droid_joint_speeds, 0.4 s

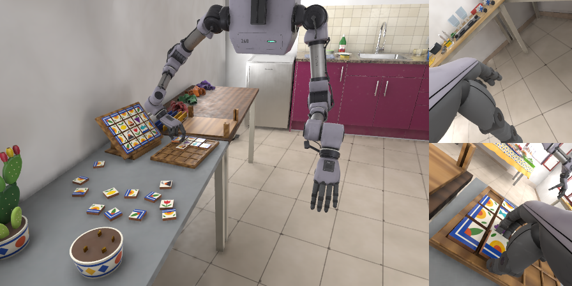R joints -35 53 97 99 -64 -109, 163 -408 45, 0 11 -99, 0 99 11, 45, tips 15 16 125, 23 77 125, 5 76 125, -12 43 56, -28 40 51. L joints 6 11 86 11 -55 -1, 518 347 84, 0 0 -100, -100 0 0, 96, tips 15 12 123, 26 -105 124, 5 -106 125, -16 -106 122, -40 -102 103. Torso joints 570. Base. Camera 1428 362 676, -83 -36 -41, -39 92 -2

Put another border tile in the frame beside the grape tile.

[0.04, -0.06, -0.05, -0.04, -0.03, -0.03, 0.48, 0.000, -0.008, 0.000, 0.000, 0.008, 0.000, 0.000, 0.009, 0.000, 0.000, 0.000, 0.000, 0.000, 0.000, 0.000, 0.00, 0.00, 0.00, 0.00, 0.00, 0.00, 0.00, 0.000, 0.000, 0.000, 0.000, 0.000, 0.000, 0.000, 0.000, 0.000, 0.000, 0.000, 0.000, 0.000, 0.000, 0.000, 0.000, 0.000, 0.000, 0.000]
